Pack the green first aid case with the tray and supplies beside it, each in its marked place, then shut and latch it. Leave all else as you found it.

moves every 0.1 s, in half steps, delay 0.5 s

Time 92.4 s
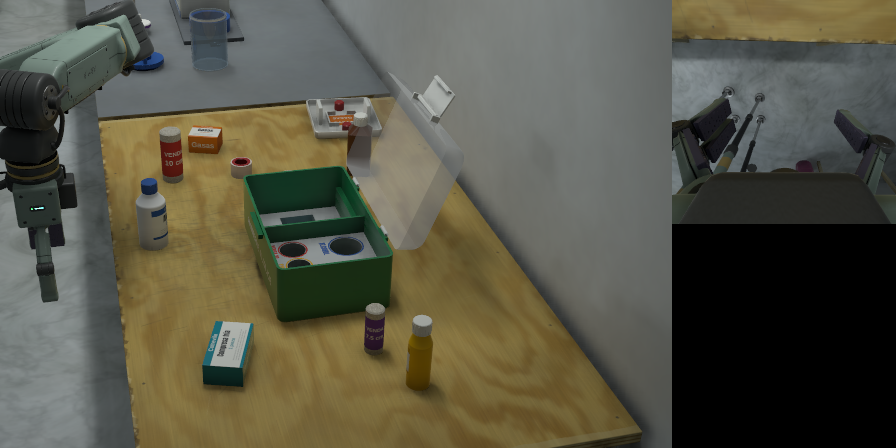C531 R408686519500600500526500404120e417638608

hold
B503498502
B512494507
B524488513
B537481520
B546476525
B554473530
B558471532
B560471533
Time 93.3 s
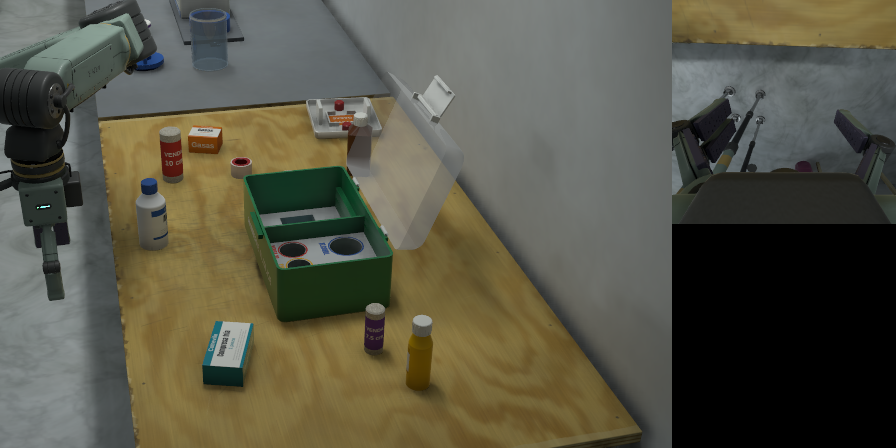C531 R414686521500600500528500404120e422638610

B559471533
B554473530
B546477526
B536482520
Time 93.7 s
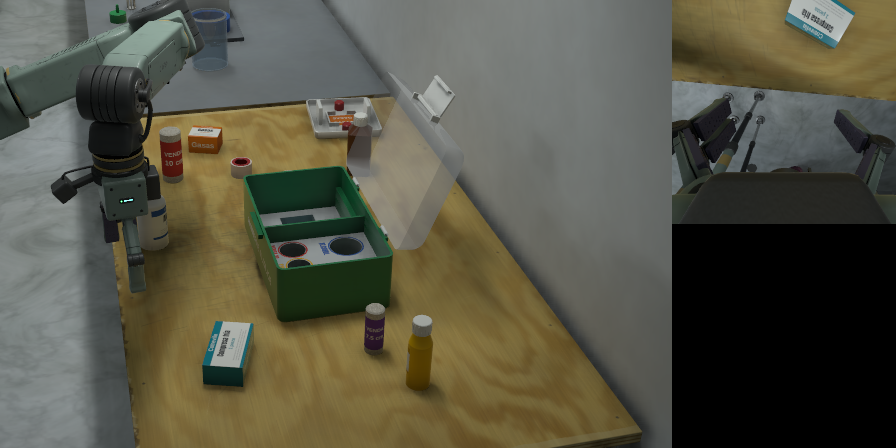C531 R441686527500600500535500407120e442638617

B524488513
B512493507
hold
hold
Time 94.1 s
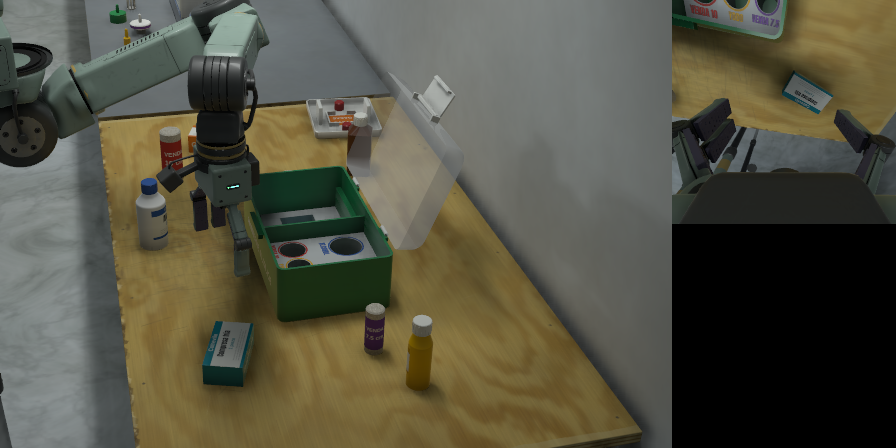C531 R470687537500600500544500410120e463638626

hold
hold
hold
hold
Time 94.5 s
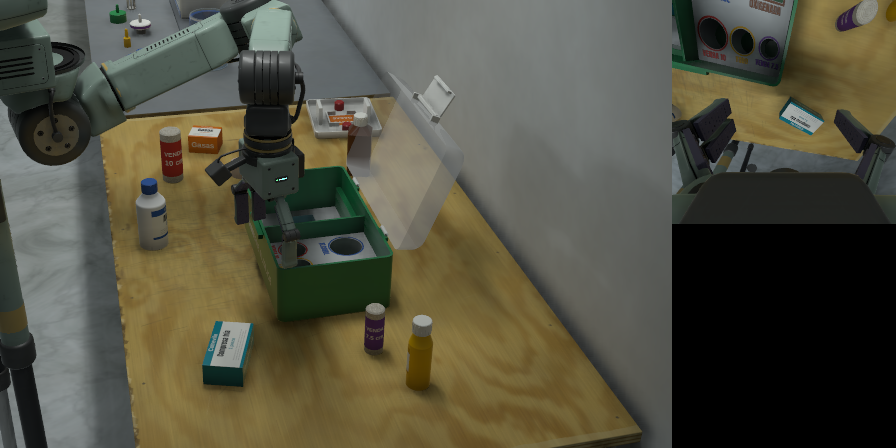C531 R479687540500600500546500411120e469638629

R522492489500500500460
R546484474500502500460
R572476459500504500460
R587474452500506500460
R595472448500508500460
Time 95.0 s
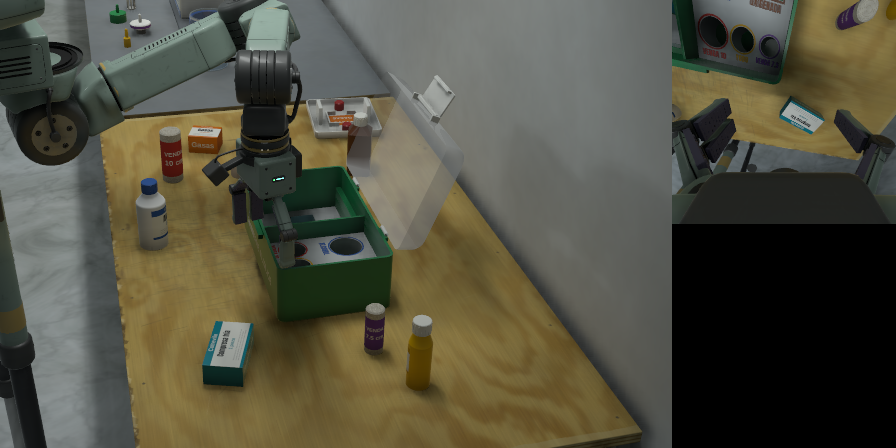C531 R478686540500600500546500411120e469638629

R596474446500508498460
R598476444500508498461
R598484446500508498500
R600494446498508498500
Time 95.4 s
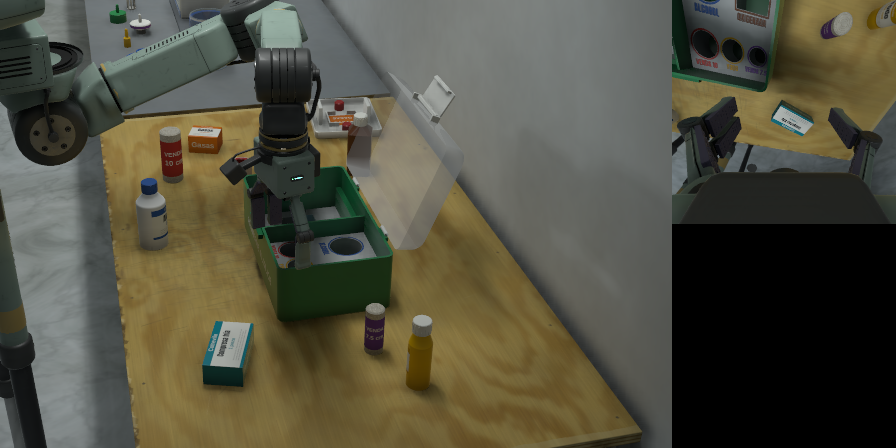C531 R489683534500600500544500410101e472638619

R600506446498508498500
R589522451
R570536458501504496500
R543538475501504496500
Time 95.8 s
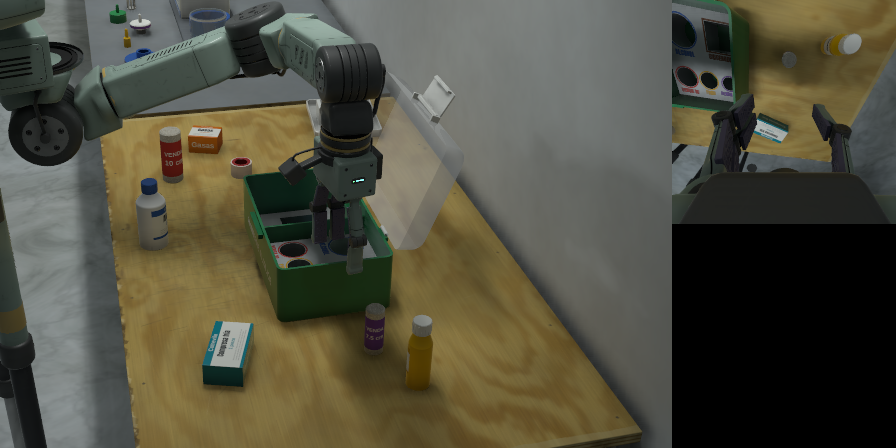C531 R509677523499600501539501408064e474638600

R522532489
R508518497
hold
hold
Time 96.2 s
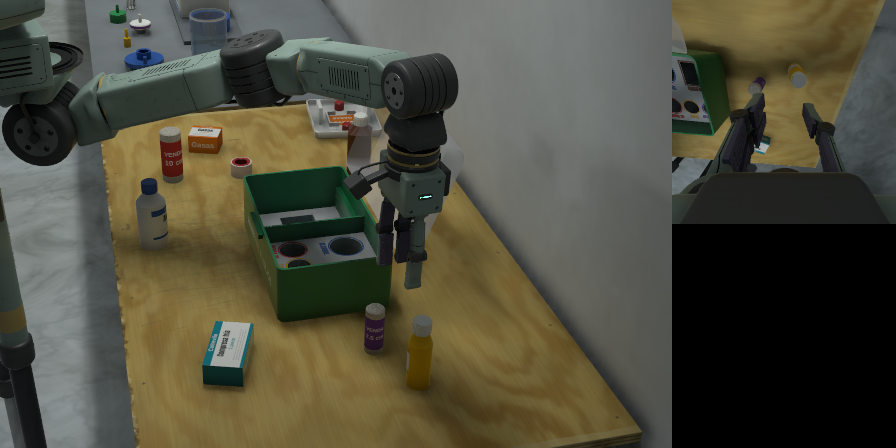C531 R527680513498600500535501406048e472643578

hold
hold
R498518502
R498536504
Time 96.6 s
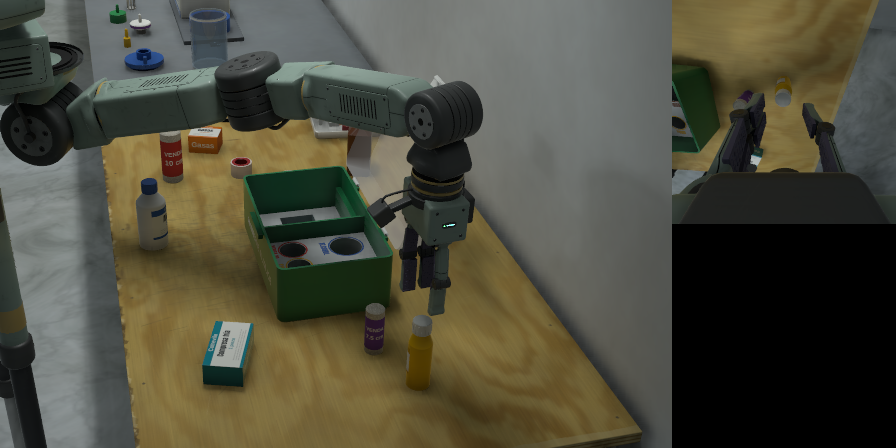C531 R531685511499600500533501406048e472645575

R498550504
R498550500498500500486
R498538500
R500526500
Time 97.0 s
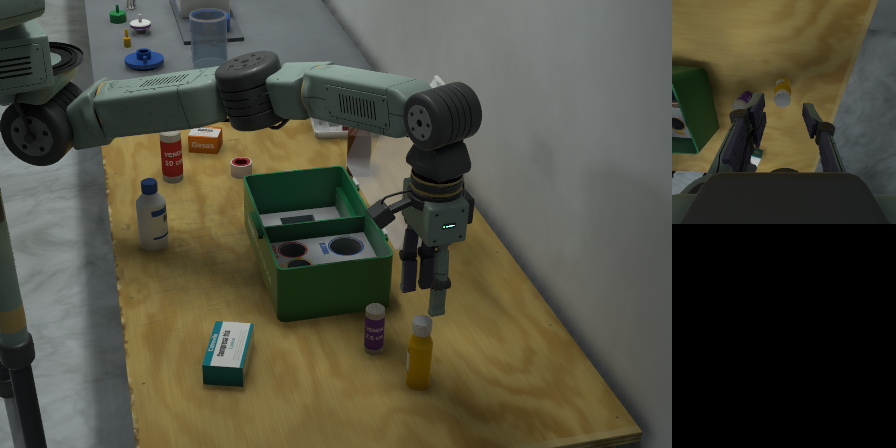C531 R531686511500600500533500406048e473645576

R500512500
hold
hold
R500500500500500500487
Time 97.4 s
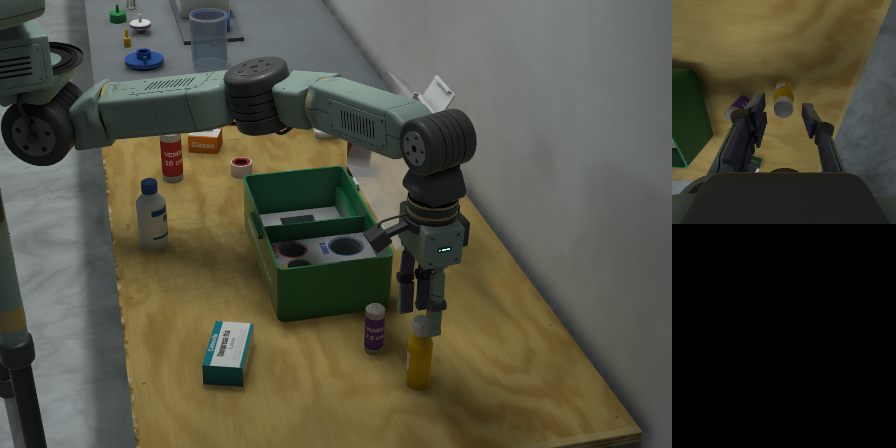C531 R531696511500600500533500406040e475650581

hold
hold
hold
hold
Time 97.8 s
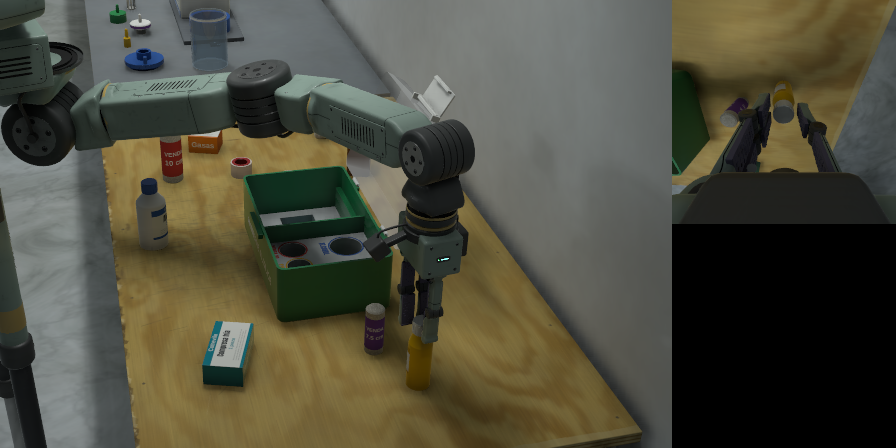C531 R531697511500600500533500406034e475650581

hold
R500476502
R498450504
R490420513
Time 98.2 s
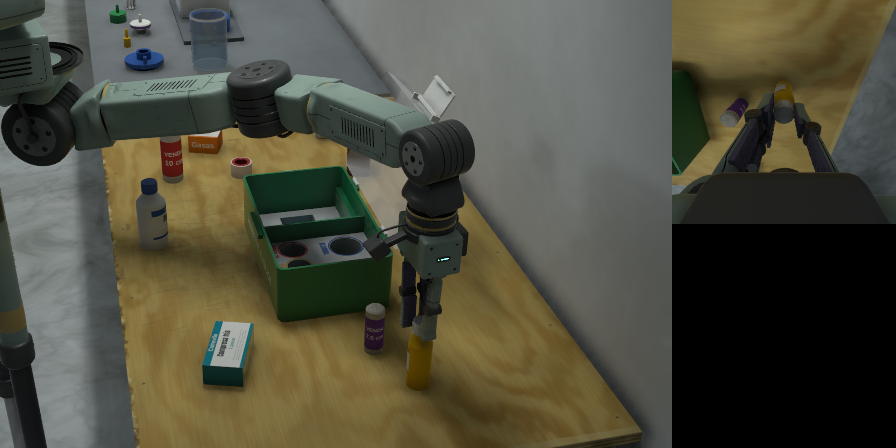C531 R531697511500600500533500406024e475650581

R481408526500498500500
R468412544502496500500
R457424557500496500500
R447438568500496500500
R442450575
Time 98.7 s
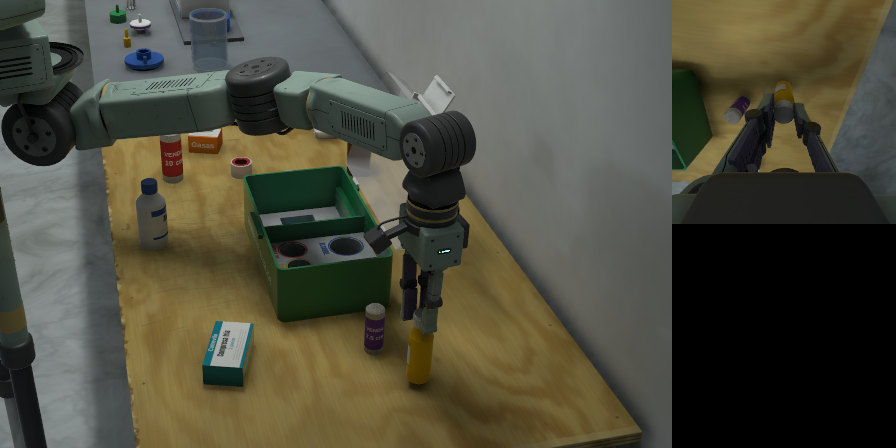C531 R531691511500600500533500406024e474646581

R439458581502496502500
R437466583
R435478584500496502500
R433492586
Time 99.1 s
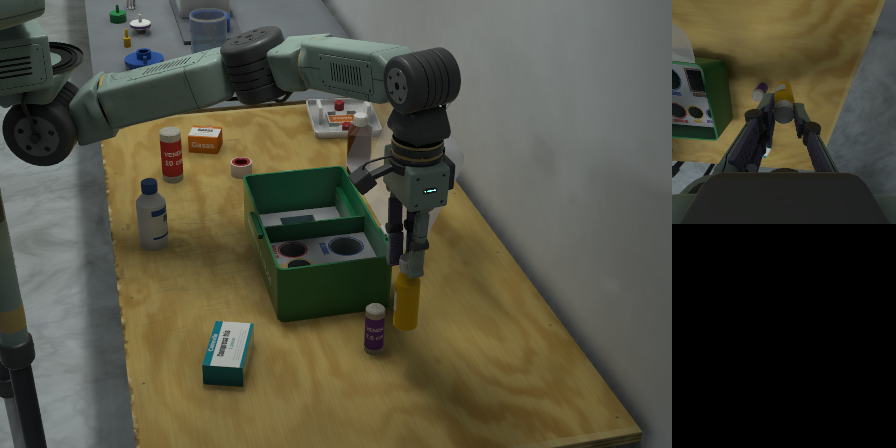C531 R523674521501600499536499407024e473637595

R433508586500496502500
R433520584
R435536581502496502500
R443548571
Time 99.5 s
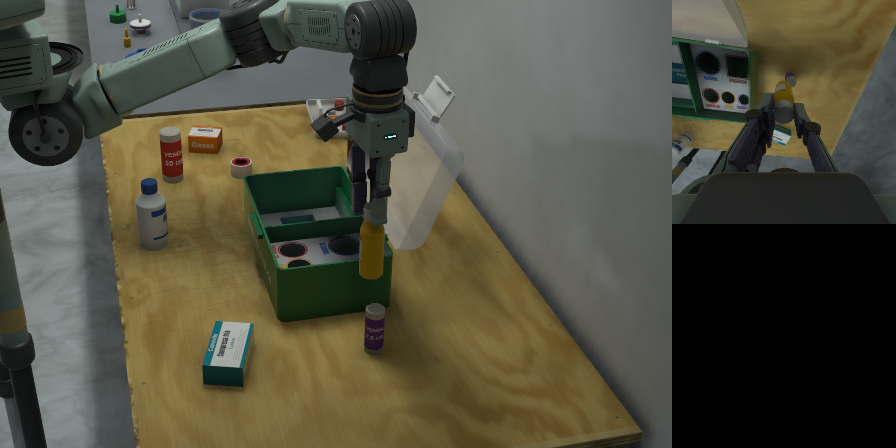C531 R511666537501600500538500407024e470632616

R455560555
R471564535500498502500
R486554516
R495538505
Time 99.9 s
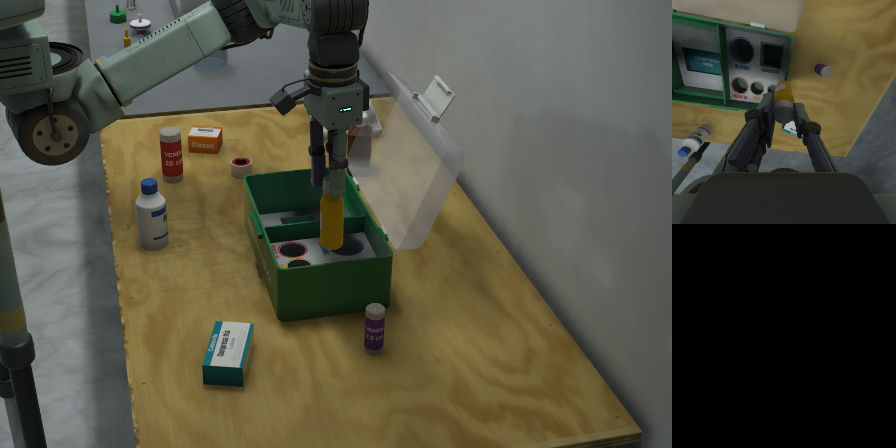C531 R497668554501600499540499408024e464634637

R500516500
R500506500
hold
hold
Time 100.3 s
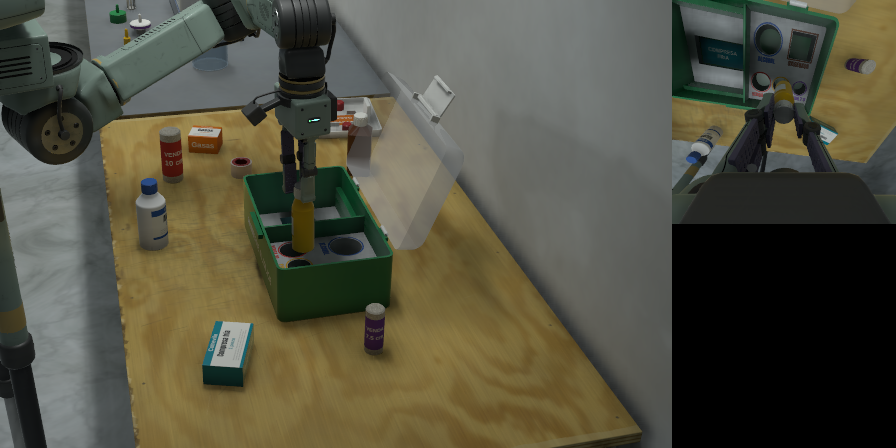C531 R489680564501600500541500409024e460640648

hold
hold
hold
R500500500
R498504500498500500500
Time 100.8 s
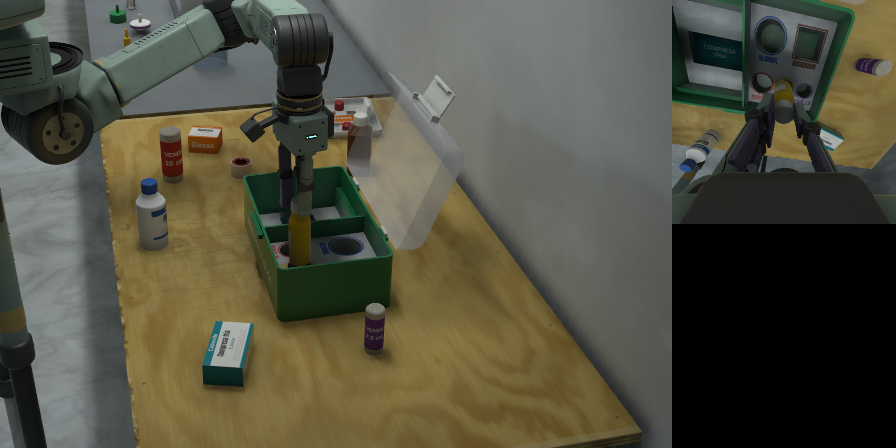C531 R489683565500600500541500409024e460641648

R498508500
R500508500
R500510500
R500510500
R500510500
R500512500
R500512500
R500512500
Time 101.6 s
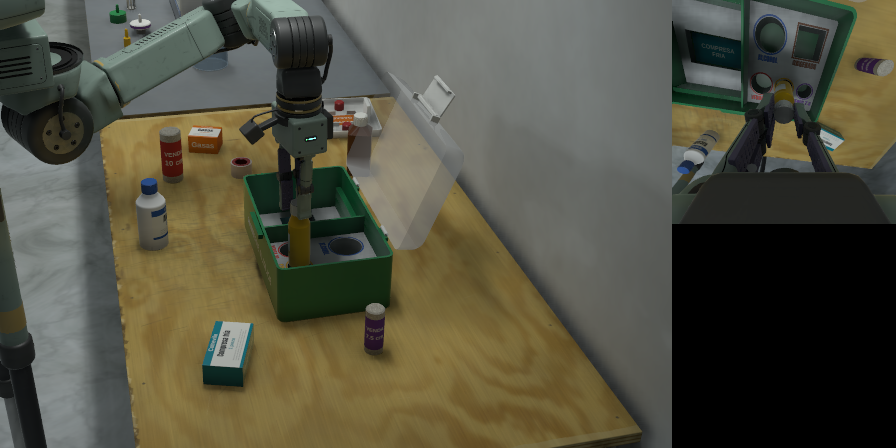C531 R489684565500600499542499409024e460642649

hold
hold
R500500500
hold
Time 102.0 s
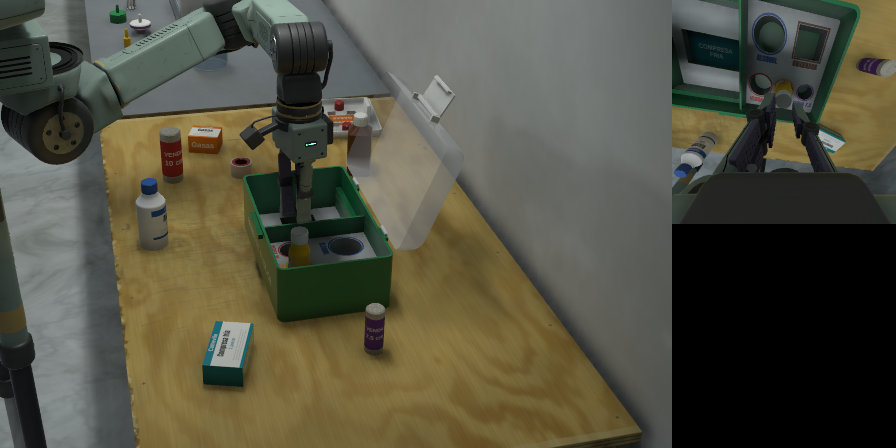C531 R489687565500600499541499409021e460643649

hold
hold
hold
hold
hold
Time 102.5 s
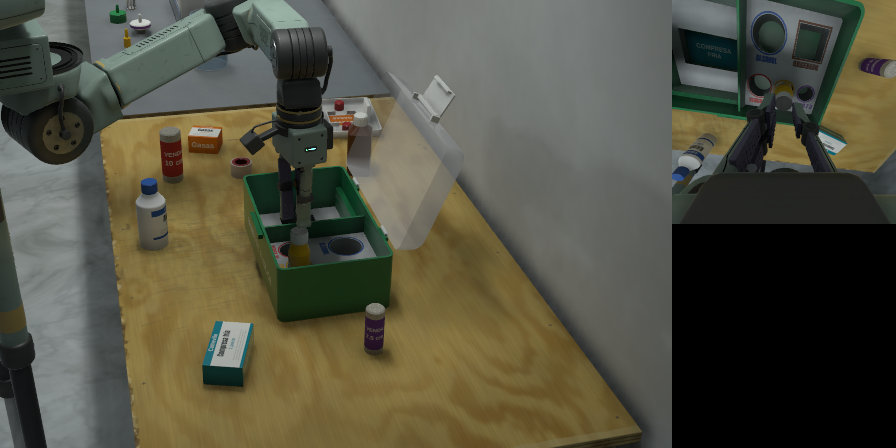C531 R489688565500600499541499409021e461644649

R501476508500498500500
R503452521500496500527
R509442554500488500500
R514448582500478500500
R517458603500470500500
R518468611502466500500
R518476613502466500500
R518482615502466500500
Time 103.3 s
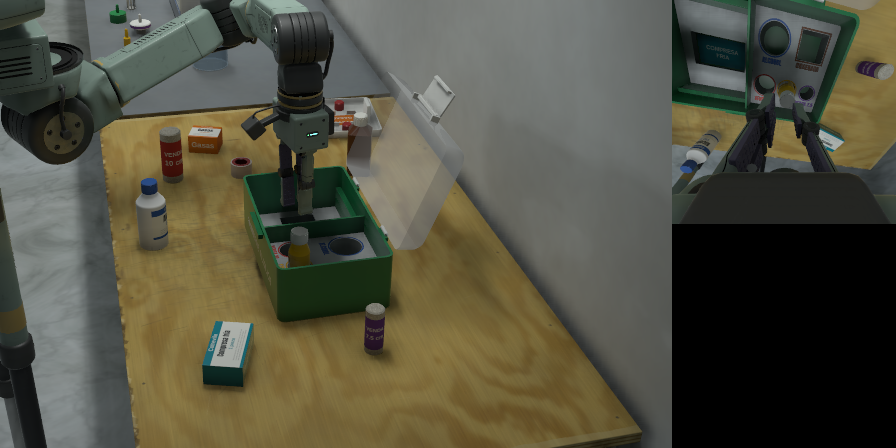C531 R489680570501600499545499411028e457641652

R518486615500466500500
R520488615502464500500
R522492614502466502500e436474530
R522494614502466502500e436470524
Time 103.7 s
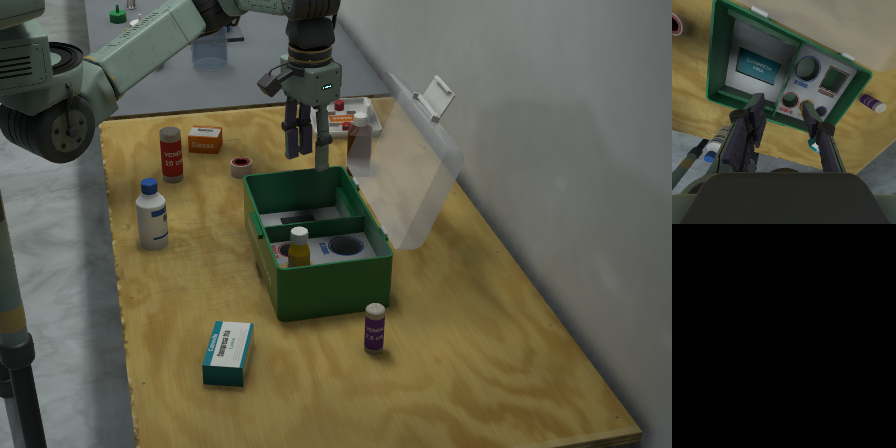C531 R493673592501600499564499423048e446639664

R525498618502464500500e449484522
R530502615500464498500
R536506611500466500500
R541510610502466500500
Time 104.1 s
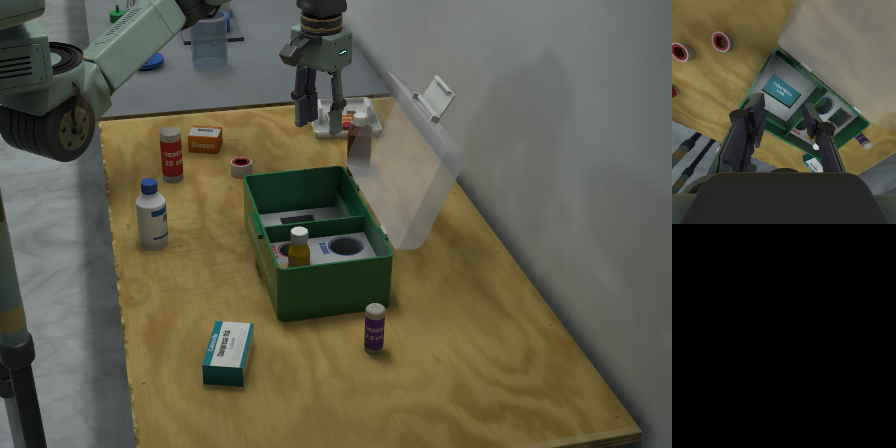C531 R497671615500600500581500441048e434638673

R543516606502466500500
R543524604502466498500
R539536590502472498500
R533546573502480500500
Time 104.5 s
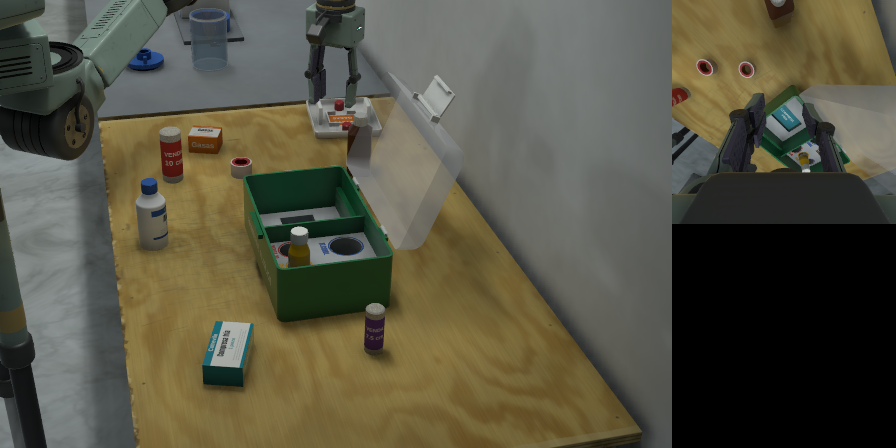C531 R503670639500600499593500463048e426637677

R523544541
R512536518
R504520502502500498500
hold
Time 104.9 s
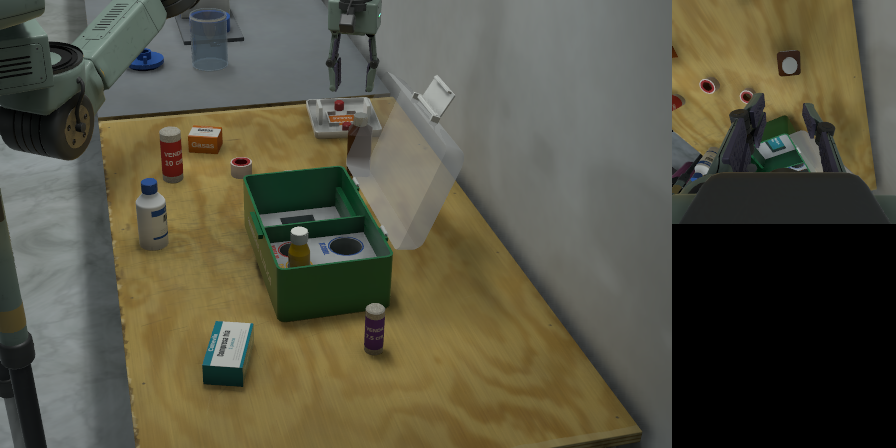C531 R511675660500600499599500485048e426640677

hold
R502500498
hold
hold
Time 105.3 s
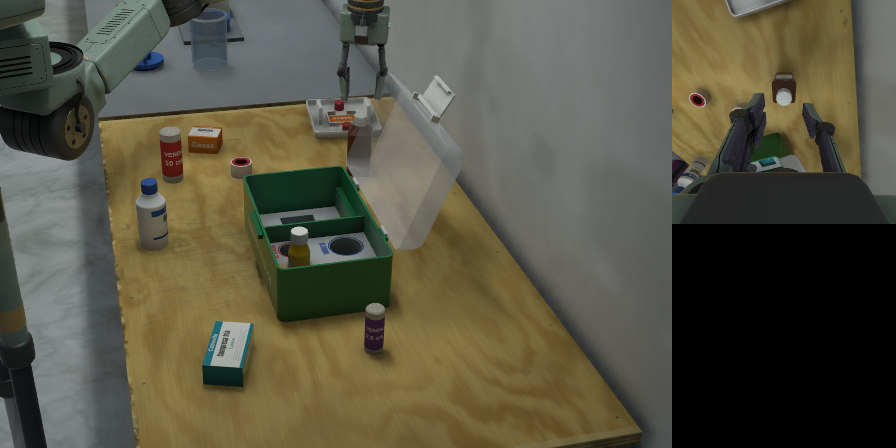C531 R514682666500600500599500489048e428643678

hold
R500518500
R498536498
R498550500
R500550500500500500486
R500540500
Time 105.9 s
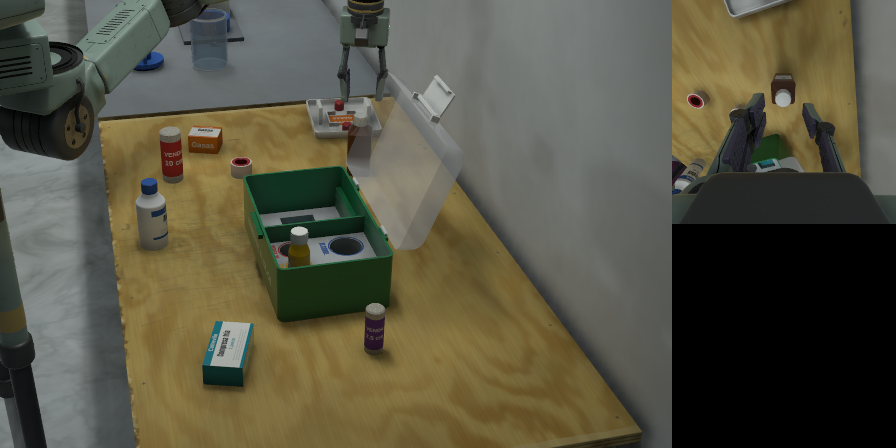C531 R514682666500600500599500489048e428643678

R500528500
hold
R500504500
hold
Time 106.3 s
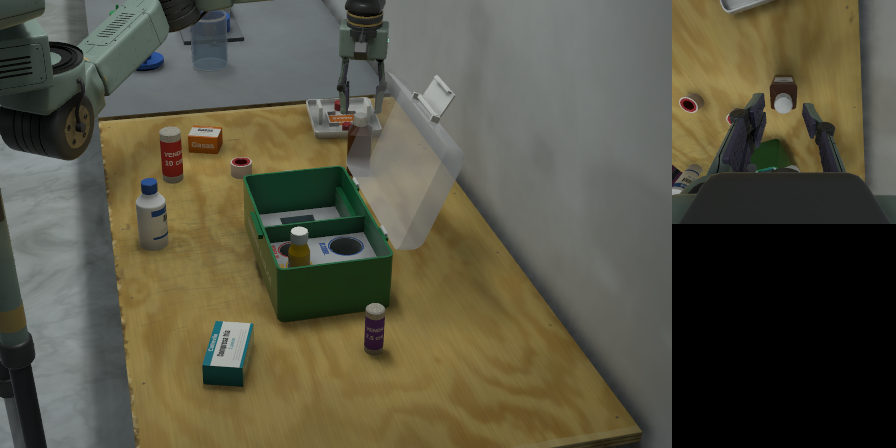C531 R514691666500600500599500489048e427648680

R500500500500500500487
hold
hold
hold
